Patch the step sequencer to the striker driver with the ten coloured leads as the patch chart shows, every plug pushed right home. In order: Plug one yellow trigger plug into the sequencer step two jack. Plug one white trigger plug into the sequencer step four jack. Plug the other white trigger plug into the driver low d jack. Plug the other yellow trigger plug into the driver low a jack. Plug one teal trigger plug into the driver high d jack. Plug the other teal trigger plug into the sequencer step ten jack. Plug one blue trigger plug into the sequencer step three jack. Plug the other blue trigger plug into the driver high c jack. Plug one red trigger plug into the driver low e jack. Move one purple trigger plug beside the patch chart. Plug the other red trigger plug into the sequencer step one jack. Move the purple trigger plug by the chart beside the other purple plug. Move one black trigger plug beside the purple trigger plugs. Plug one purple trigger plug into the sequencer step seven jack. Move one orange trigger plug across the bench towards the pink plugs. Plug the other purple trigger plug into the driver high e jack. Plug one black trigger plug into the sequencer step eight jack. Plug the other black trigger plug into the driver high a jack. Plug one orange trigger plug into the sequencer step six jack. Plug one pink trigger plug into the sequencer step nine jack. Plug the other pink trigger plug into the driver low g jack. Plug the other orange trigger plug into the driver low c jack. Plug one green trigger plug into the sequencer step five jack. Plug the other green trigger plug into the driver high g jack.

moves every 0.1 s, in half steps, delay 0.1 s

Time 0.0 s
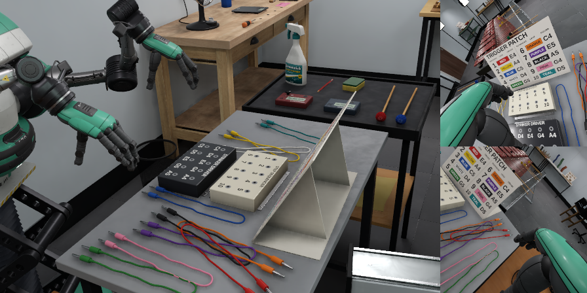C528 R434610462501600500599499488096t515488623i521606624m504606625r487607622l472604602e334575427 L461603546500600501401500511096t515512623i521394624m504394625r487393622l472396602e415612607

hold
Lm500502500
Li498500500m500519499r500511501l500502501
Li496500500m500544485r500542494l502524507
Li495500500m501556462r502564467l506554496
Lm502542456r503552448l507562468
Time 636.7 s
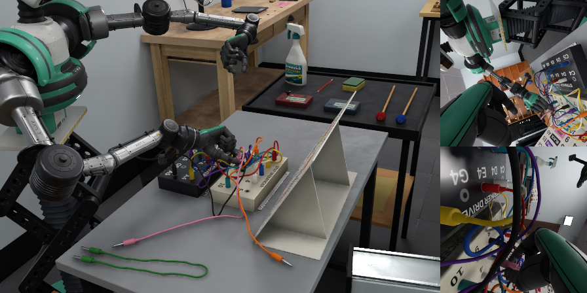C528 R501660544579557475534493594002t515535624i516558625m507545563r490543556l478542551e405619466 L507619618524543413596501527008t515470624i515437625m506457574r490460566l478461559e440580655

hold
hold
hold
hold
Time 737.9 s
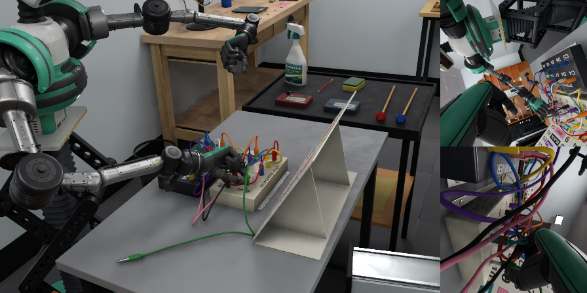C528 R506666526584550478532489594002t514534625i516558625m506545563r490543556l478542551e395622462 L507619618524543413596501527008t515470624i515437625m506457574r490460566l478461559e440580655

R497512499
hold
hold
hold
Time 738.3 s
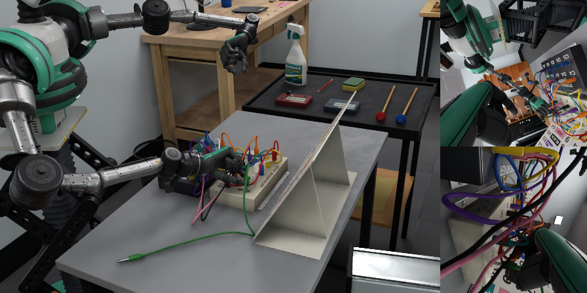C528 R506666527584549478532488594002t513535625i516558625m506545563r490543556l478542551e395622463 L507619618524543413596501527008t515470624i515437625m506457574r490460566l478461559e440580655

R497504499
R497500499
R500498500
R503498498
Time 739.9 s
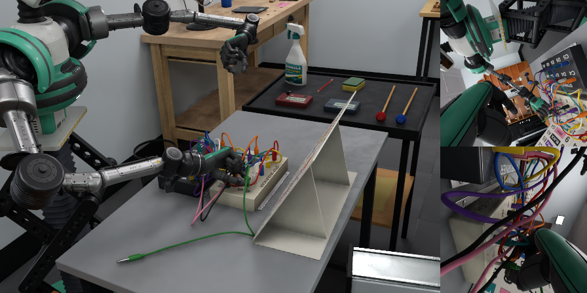C528 R506667527583550477532489594002t513535625i516558625m506545563r490543556l478542551e396622462 L507619618524543413596501527008t515470624i515437625m506457574r490460566l478461559e440580655

R494502502
R494504502
R496508501499498498500
R497510502
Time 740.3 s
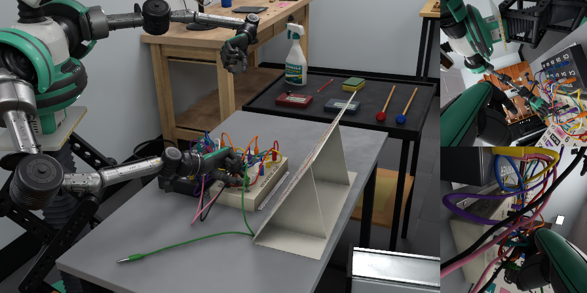C528 R505667527583550477532489594002t513535625i516558625m506545563r490543556l478542551e395622462 L507619618524543413596501527008t515470624i515437625m506457574r490460566l478461559e440580655

hold
hold
R498504501
R498500501t503511496i502490496m500500502r500499502l500499501
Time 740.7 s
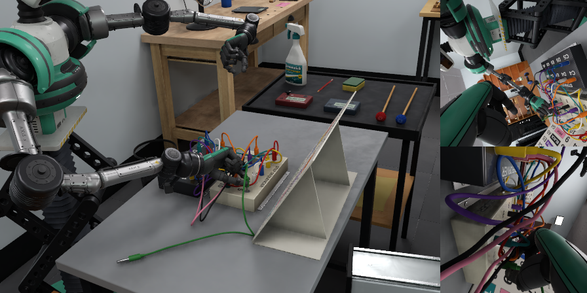C528 R505667527584550478532489594002t513535625i516558625m506545563r490543556l478542551e395622463 L507619618524543413596501527008t515470624i515437625m506457574r490460566l478461559e440580655

R498500501t502503499i500499499m500499503r500498506l501499503
Rt502497500i500505500m500499509r500498509l501497506
Rt502496500i499506500m500499505l501498507
R499500503t502496500m500500503
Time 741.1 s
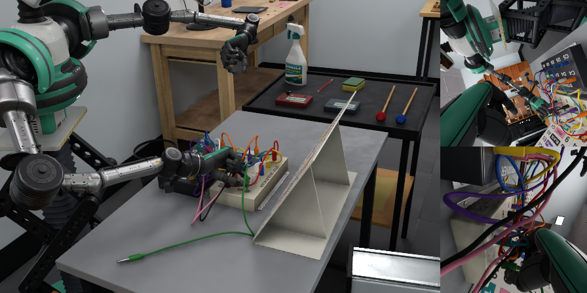C528 R505667527584550478532489594006t514532625i516561625m506544570r490540564l479539557e395622462 L507619618524543413596501527008t515470624i515437625m506457574r490460566l478461559e440580655

R503496501496500508500i499504501m500500502r500500502
R504490499491500516500t500499500l500500501
R505486497489500520500t500501500i500503501m500500502l500500501
R503488498492500520500m500500502
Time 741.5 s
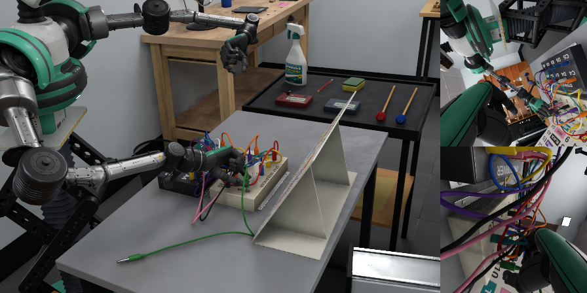C528 R506666527580555476532495595010t515529625i515564626m506544572r490540566l479539559e399618461 L507619618524543413596501527008t515470624i515437625m506457574r490460566l478461559e440580655

R502490496495500513500i500501500
Rm500500502
hold
Ri500499499
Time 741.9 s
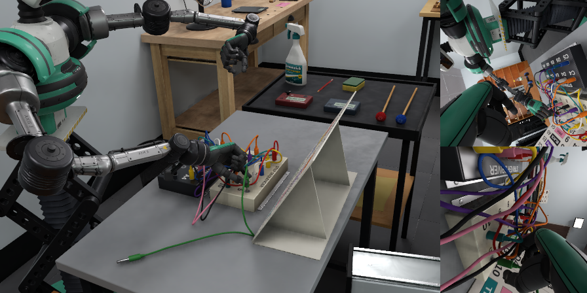C528 R506665526576560474532500595008t515531625i515564625m507544574r490540566l479539560e404611460 L507619618524543413596501527008t515470624i515437625m506457574r490460566l478461559e440580655

Rt500501499i500498499
Rt500506498i501493498m500500499r500500499l500500499
R499500503t500501500i500499500m499500500r500500501l501500500
R492500506t500502500i500499500r500499500
R485502506t500506499i500495499m500500498r500500498l500501499
R480504506t501513496i502489496m500500497r500500497l500500497
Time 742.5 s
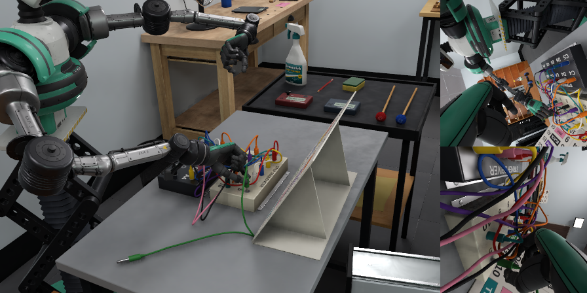C528 R506665526576560474532500595005t515533624i516561625m506544574r490540566l479539559e404611460 L507619618524543413596501527008t515470624i515437625m506457574r490460566l478461559e440580655

R481506508500498500500t501511497i502491497r500500497l501500497
R487514506t500503499i500498499m500500497r500500497l501500497
R495522503t499490503i498510504m500500502r500500502l500500502
R497526502i498511504r500500502l500500502
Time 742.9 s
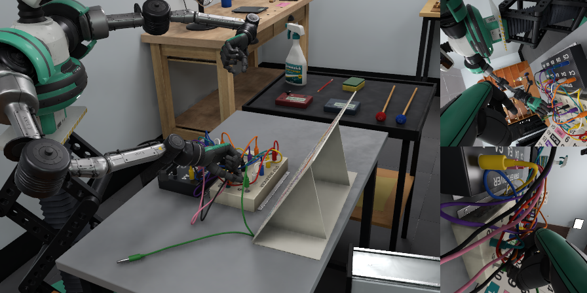C528 R503666528576560475532500595000t516542622i517554622m506544571r490540562l479539556e402612459 L507619618524543413596501527008t515470624i515437625m506457574r490460566l478461559e440580655

R499526503i498511503m500500502
R502522506m500500502r500500502l500500502
R504518509
R505512514
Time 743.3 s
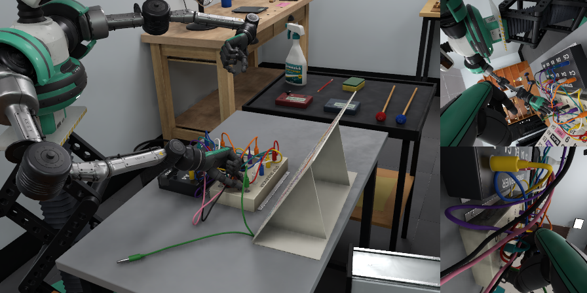C528 R503670528576560475532499595007t515532625i515564626m506544574r490540565l479539559e402615461 L507619618524543413596501527008t515470624i515437625m506457574r490460566l478461559e440580655

R505510518i500502500
R504506517i500501500e514502510
R505500514
R502494511
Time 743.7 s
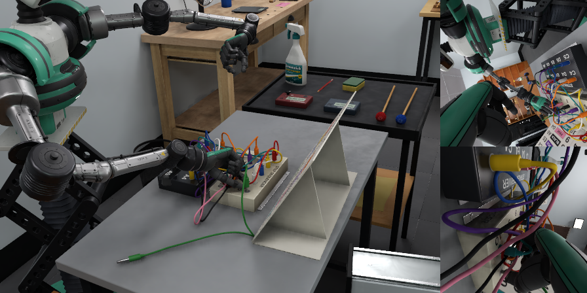C528 R504670530576561476532499595006t515531625i515562626m506544574r490540566l479539560e404615462 L506619617524543413596501527008t515470624i515437625m506457574r490460566l478461559e440580655

R500486510
R498480508
R498476508
R497478502i499505500
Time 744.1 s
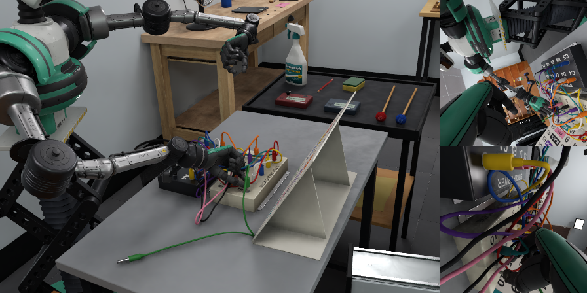C528 R504669530576561475531500595006t515531625i515561626m506544574r490540566l479539560e404614461 L507619618524543413596501527008t515470624i515437625m506457574r490460566l478461559e440580656

R495482493t499501499
R494488487
R495492486
R496496491i500501500
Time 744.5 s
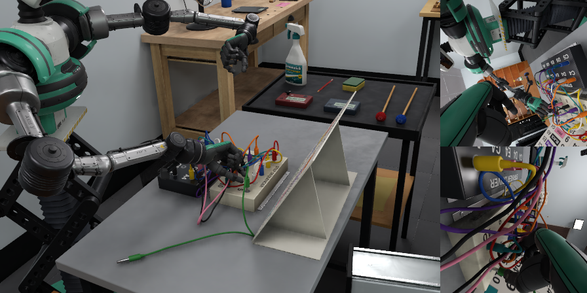C528 R503665529576560475531500595007t515532624i515565626m506544574r490540566l479539560e403611459 L507619618524543413596501527008t515470624i515437625m506457574r490460566l478461559e440580656

Ri500499500
hold
Ri500498500
Rt501499501i500499500
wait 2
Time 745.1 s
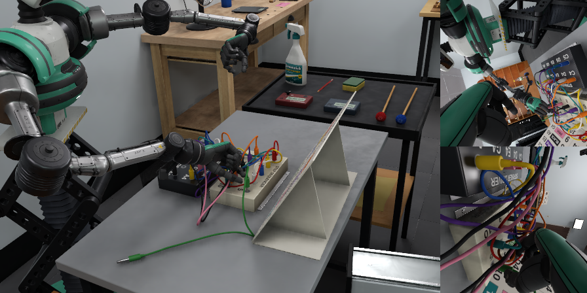C528 R503665528576560475531500595007t515531624i515563626m506544574r490540566l479539560e403611459 L507619618524543413596501527008t515470624i515437625m506457574r490460566l478461559e440580656

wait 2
R507500495
R512502492i500499500
R516504491
R515504490
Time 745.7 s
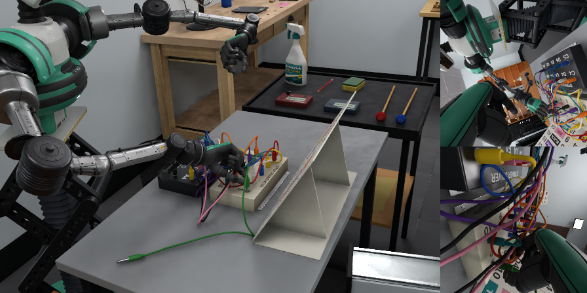C528 R504665527576560475531500595007t515531625i515563626m506544574r490540566l479539560e403611459 L507619618524543413596501527008t515470624i515437625m506457574r490460566l478461559e440580656

R510502493
hold
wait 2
Rt500506500i501494500
hold
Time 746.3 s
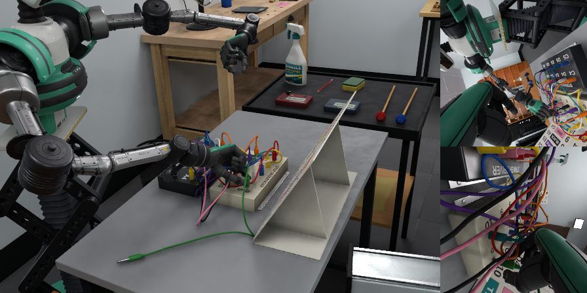C528 R506666526576560475531500595007t515531625i515563626m506544574r490540566l479539560e404611459 L507619618524543413596501527008t515470624i515437625m506457574r490460566l478461559e440580656

Rt500506500i501494500
Rt500508497i501491497
Rt502524491i504476490m500500497r500501498l500500498
Rt504537482i507464481r500500497l501500497
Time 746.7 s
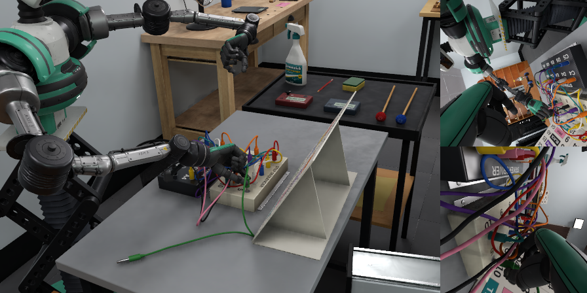C528 R506665526576560475531500595002t515535625i516560626m506544574r490540566l479539560e404611459 L507619618524543413596501527008t515470624i515437625m506457574r490460566l478461559e440580656

Rt505540479i508461477m500500497
Rm500500497r500500497l501501497
Rm500500497r500500497
Rm500500497l500500498
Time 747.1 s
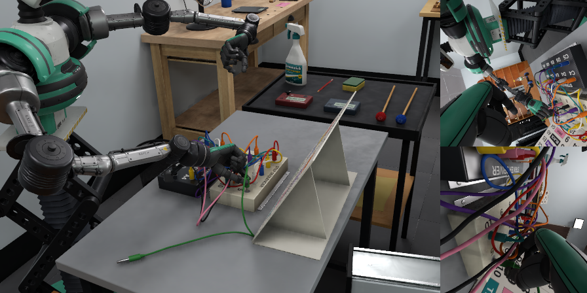C528 R506666526576560475531500595000t516537625i516559626m506544571r490540563l479539557e404611459 L507619618524543413596501527008t515470624i515437625m506457574r490460566l478461559e440580656

Rm500500497r500500497l500500498
hold
Rm500500497r500501497l500501498
R499500498
Rm500500497r500501498l500501498
hold
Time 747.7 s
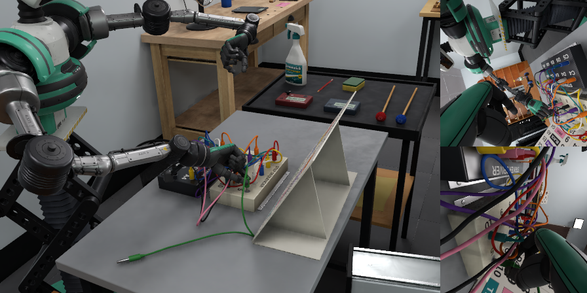C528 R506666526576560475531500595000t516537624i516559626m506544566r490541558l479540553e404611459 L507619618524543413596501527008t515470624i515437625m506457574r490460566l478461559e440580656

hold
R500506500m500501498r499501499l500501499
R500512500
R499520498
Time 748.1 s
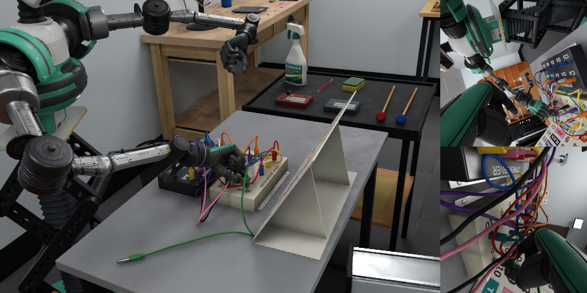C528 R506666526576560475531500595000t515537624i516559626m506545563r490542557l478542551e404611459 L507619618524543413596501527008t515470624i515437625m506457574r490460566l478461559e440580656

R499522498r500502499
R499526498
R498530497
R498532497
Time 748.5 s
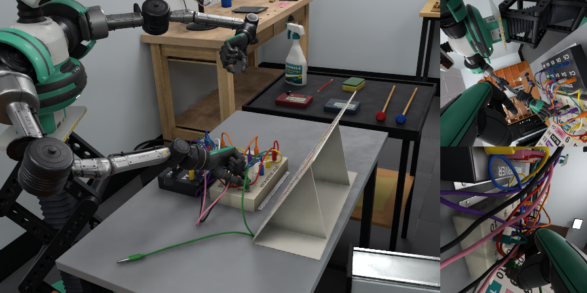C528 R506668526576560475531499595000t514537624i516559626m506545562r490543556l478542551e404612460 L506619618524543413596501527008t515470624i515437625m506457574r490460566l478461559e440580655

R499532496
hold
hold
hold
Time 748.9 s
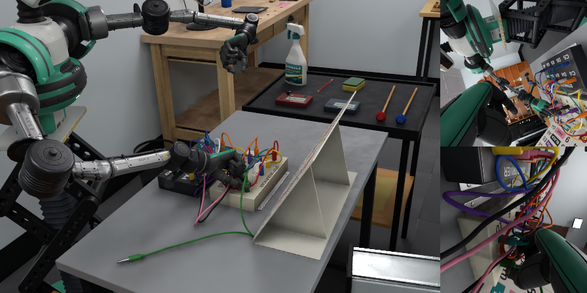C528 R506670526576560475532499595000t513537624i516559626m506545562r490543556l478542551e403614461 L506619618524543413596501527008t515470624i515437625m506457574r490460566l478461559e440580655

hold
R498510497t506535482i507464480m500499501r500499501l500500501
R499502498t504520492i504479491m500498504r500498503
R499502498t502501499i501497498m500500506r500499505l501499504
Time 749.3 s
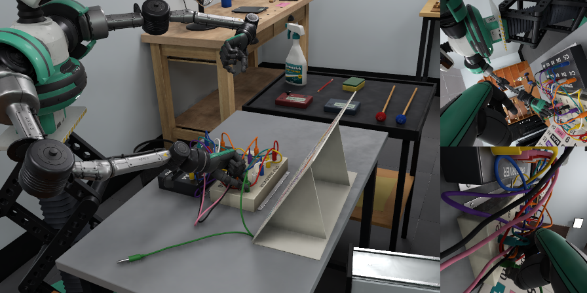C528 R506670526576560475532499595000t514537624i516559626m506545563r490543556l478542551e404614461 L506619618524543413596501527008t515470624i515437625m506457574r490460566l478461559e440580655

R497502499498500501500t501494500i499505500m500499507r500498506l501498505
R491496501t500493500r500499504
R485484503t500494500i498504500m500500502r500500502
R477464506t500497500m500500502r500500502l500500502
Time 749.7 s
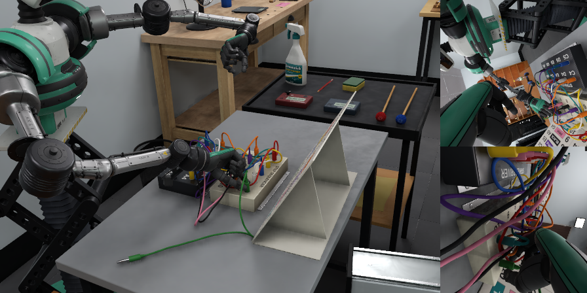C528 R505669526575561475532500595007t515531624i516563626m507543570r490541562l479540556e404613460 L507619618524543413596501527008t515470624i515437625m506457574r490460566l478461559e440580655

R472444509t500500499i499502499m500500502r500500502
R472422505501496504500t500501500i500501499m500500502r500500502l500500502
R474414498502494511500i500499500m500500502r500500502
R477424487505488521500m500500502e501416470
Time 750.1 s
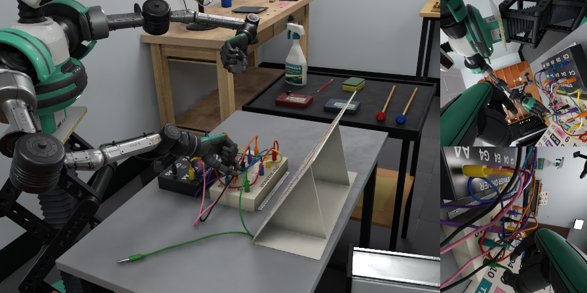C528 R500656527575562476530500595009t515530624i515565625m507544572r490541564l478540558e402607456 L507619618524543413596501527008t515470624i515437625m506457574r490460566l478461559e440580656

R477442477506484530500r500499501l500499501
R479450469507482534500
R472462466506480537500
R470468463506480537500l501500500e485474489
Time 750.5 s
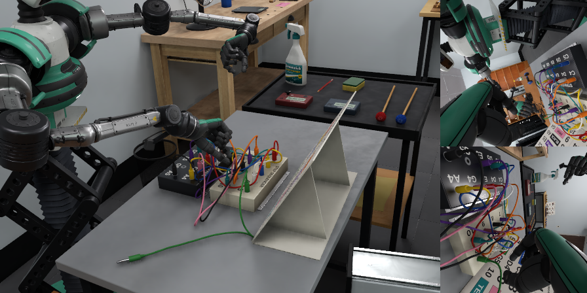C528 R494645523563577486519502598008t515530624i515564625m507544574r490540566l478539559e400592451 L507619618524543413596501527008t515470624i515437625m506457574r490460566l478461559e440580655

R463478453505478540500e482494491
R448494439506474544500
R439504425503470547500
R433512420501468548500
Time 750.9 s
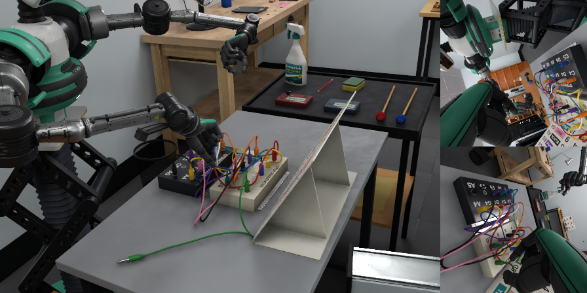C528 R482643511536593498499502600008t515530624i515563625m507544574r490540566l479539559e395588448 L507619618524543413596501527008t515470624i515437625m506457574r490460566l478461559e440580655

R433516420498470547500
R433522420497474541500
R435532423495478535500
R436544425495482525500
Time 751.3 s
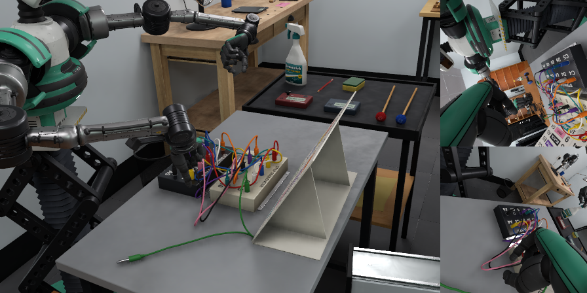C528 R469647497512599501482501598008t515530624i515563625m507544574r490540566l479539559e394587447 L507619618524543413596501527008t515470624i515437625m506457574r490460566l478461559e440580655

R438550426496486519500
R436554428494488516500
R438558431495488513500
R443564435495490511500
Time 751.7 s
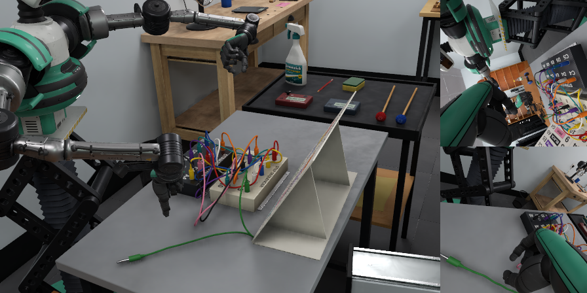C528 R455658482499600499472501596008t515530624i515563625m507544574r490540566l479539559e389588446 L507619618524543413596501527008t515470624i515437625m506457574r490460566l478461559e440580655

R452562443498494508500
R463552460
R479534476
R492516491
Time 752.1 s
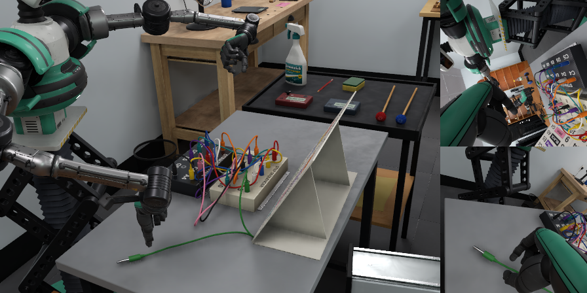C528 R446670471494600498468500595008t515530624i515563625m507544574r490540566l479539559e385589445 L507619618524543413596501527008t515470624i515437625m506457574r490460566l478461559e440580655

hold
R498500501
hold
R494504502
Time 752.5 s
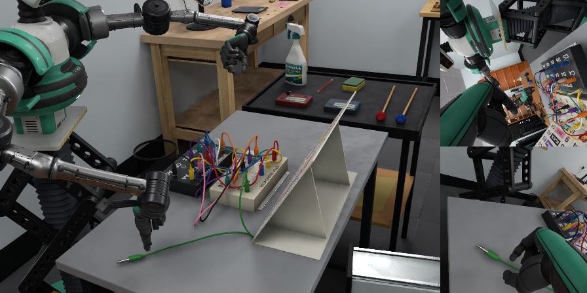C528 R445671471494600498468500595008t515530624i515563625m507544574r490540566l479539559e385589445 L507619618524543413596501527008t515470624i515437625m506457574r490460566l478461559e440580655

R485516506
R471528510
R461538514502502499500
R463542513
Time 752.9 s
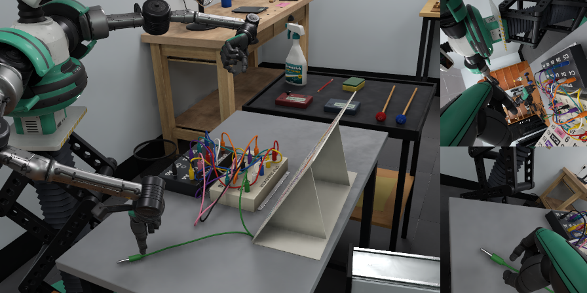C528 R441675472494600498468500595008t515530624i515563625m507544574r490540566l479539559e383589445 L507619618524543413596501527008t515470624i515437625m506457574r490460566l478461559e440580655

R476542507
R489534502
R498524501
R498516501
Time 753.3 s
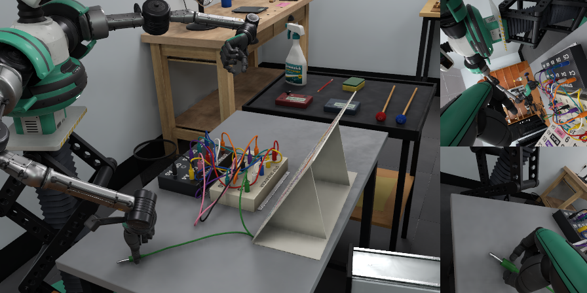C528 R437684474494600498469500595008t515530624i515563625m507544574r490540566l479539559e382590445 L507619618524543413596501527008t515470624i515437625m506457574r490460566l478461559e440580655

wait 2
R500504500
hold
Rt500505500i501496500
Ri501495500
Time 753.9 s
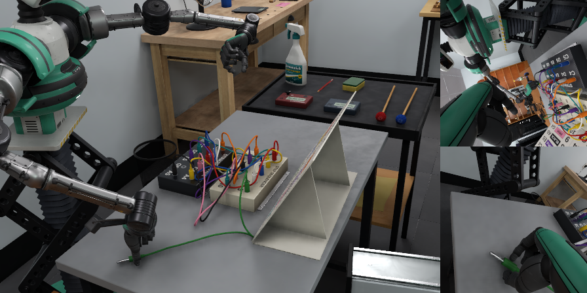C528 R437684474494600498469500595009t515530624i515563625m507544574r490540566l479539559e382591445 L507619618524543413596501527008t515470624i515437625m506457574r490460566l478461559e440580655

Rt500506500
Rt500506500i500495500
Rt500507499i500498500
R498506501t500506498i500496499
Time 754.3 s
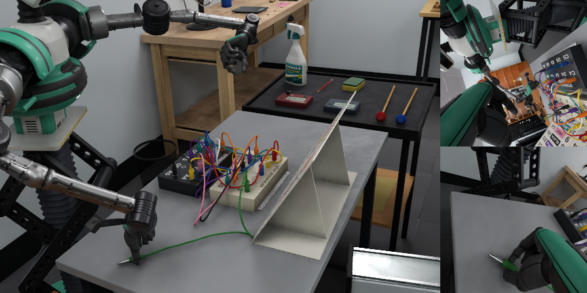C528 R437684474495600498469500595004t515532625i516559626m507544574r490540566l479539559e382590445 L507619618524543413596501527008t515470624i515437625m506457574r490460566l478461559e440580655

Rt500511496i501491496m500500498r500500498l500500498
Rt501515494i503486494m500500497r500500497
Rt501515495l501500497
Rt501515495m500500497r500500497
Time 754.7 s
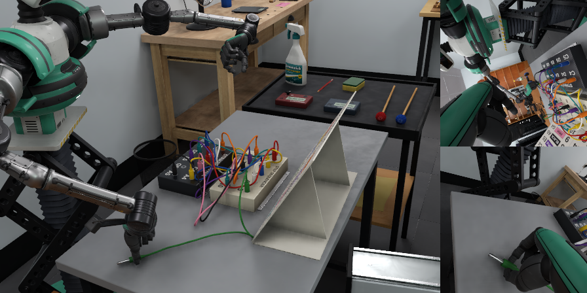C528 R437684474495600498469500595002t515534624i516557625m507544573r490540564l479539558e382591445 L507619618524543413596501527008t515470624i515437625m506457574r490460566l478461559e440580655

Rm500500497r500500497l501501498
Rm500500497l500500498
R500504500499500503500m500500497r500500497l500500498
R503504501496500512500
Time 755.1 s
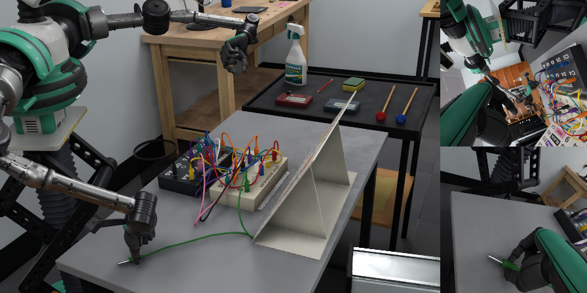C528 R437684474495600498469500595002t515534624i517557625m507544569r490540561l479540555e382591445 L507619618524543413596501527008t515470624i515437625m506457574r490460566l478461559e440580655

R505504504493500525500m500500497r500501497l500501498e540516512
R508504504491500533500
R509504503489498537500t502515495m500500497l500501498
R509504503487498538500
